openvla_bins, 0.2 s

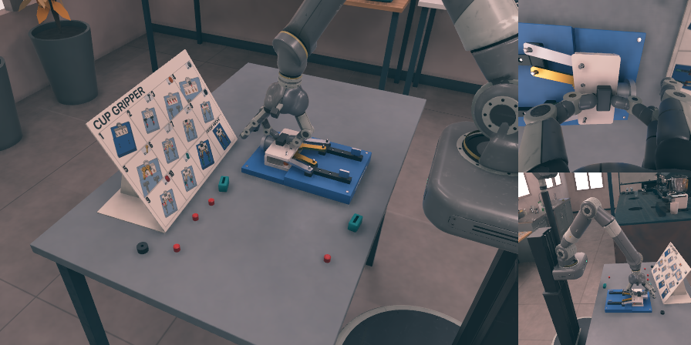R 63 -91 1230, -7 76 64, -90 -33 29, 21, tips 0 -24 158, 30 102 174, 0 20 160, -30 94 176. Base. Camera 750, 0 -79 -61

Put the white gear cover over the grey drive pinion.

128 128 128 128 128 128 46 128 126 128 128 128 128 128 130 128 128 128 128 128 128 128
